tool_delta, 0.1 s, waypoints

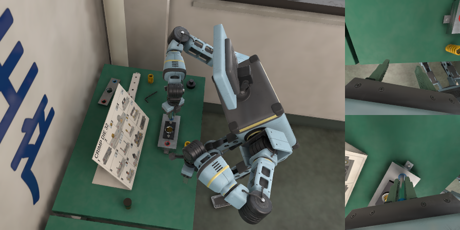R 78 1348 971, -1 100 1, 79 0 61, 16. L 152 1284 602, 0 100 -1, 39 1 92, 70. Base. Camera 2260, 5 81 58, 100 -6 0

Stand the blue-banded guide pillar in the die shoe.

R500499526500499500484 L502499501500500500500 B500500500
